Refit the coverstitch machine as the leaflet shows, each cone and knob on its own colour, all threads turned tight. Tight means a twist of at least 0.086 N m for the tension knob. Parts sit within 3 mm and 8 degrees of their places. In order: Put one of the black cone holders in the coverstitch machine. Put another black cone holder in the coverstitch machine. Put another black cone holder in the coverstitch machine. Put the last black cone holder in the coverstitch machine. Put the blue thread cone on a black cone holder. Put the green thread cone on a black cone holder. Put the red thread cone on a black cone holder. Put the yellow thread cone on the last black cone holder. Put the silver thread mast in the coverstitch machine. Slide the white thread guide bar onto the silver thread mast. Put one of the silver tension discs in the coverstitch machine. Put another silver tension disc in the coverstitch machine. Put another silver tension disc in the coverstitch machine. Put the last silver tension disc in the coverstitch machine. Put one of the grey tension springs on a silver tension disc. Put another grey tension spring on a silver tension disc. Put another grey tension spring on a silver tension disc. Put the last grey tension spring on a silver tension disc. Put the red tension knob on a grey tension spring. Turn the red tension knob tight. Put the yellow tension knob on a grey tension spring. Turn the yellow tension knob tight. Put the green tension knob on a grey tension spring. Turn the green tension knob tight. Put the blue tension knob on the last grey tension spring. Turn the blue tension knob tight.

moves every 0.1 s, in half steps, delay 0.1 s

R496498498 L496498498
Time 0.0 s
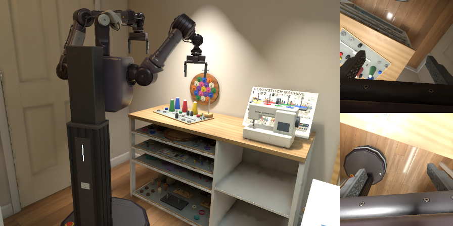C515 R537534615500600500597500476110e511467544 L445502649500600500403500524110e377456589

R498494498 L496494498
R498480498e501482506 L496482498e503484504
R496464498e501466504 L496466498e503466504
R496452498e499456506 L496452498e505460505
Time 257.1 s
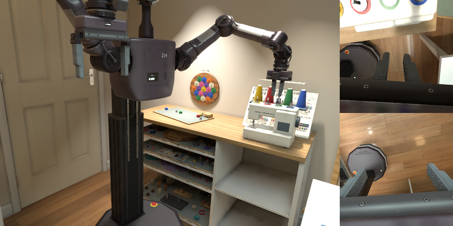C515 R457513393500600500431500427110e407446451 L637549551500600500565500424025e569461584

L498500502
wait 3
L498498502 B500500502
B499500509
B499501519
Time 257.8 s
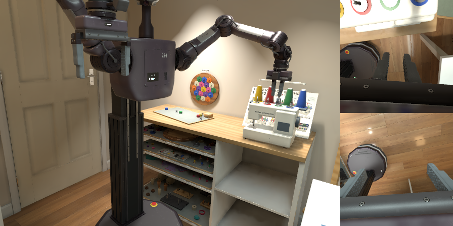C515 R459513393500600500433500426110e408446450 L637549554500600500566500425025e568461585

B498501529
B498501539
L500500504 B497501548
B497501556
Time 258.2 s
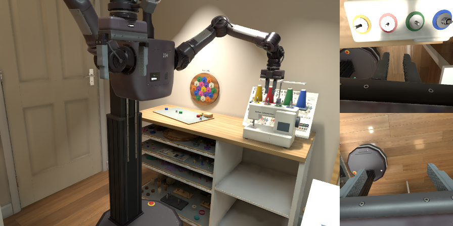C515 R478513396500600500443500418110e419446446 L633549578500600500575500434025e562461598

B497501562
B496502567
B496502572
B496502576
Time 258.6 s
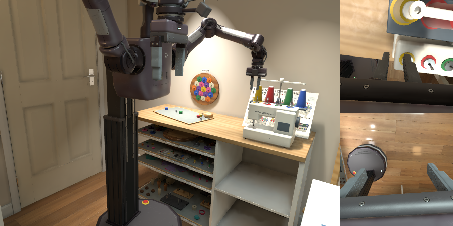C515 R504513403500600500459500409110e438446441 L623549611500600500586500449025e547461620

B495502578
B495502577
B496502577
B496502575
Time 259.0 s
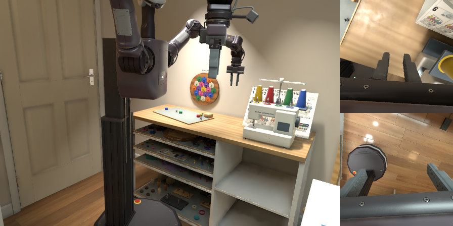C515 R538513423500600500485500401110e462446441 L596549655500600500597500475025e524461641

B496501571
B496501567
B496502561
B497502554
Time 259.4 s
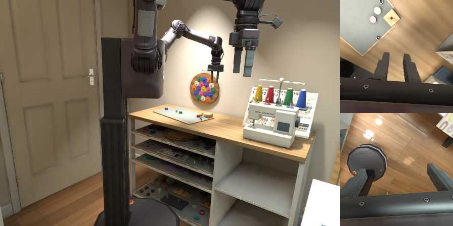C515 R559513442500600500505500400110e482446446 L570549682500600500600500494025e501461654

B497501546
B498501537
B498501528
B499500518
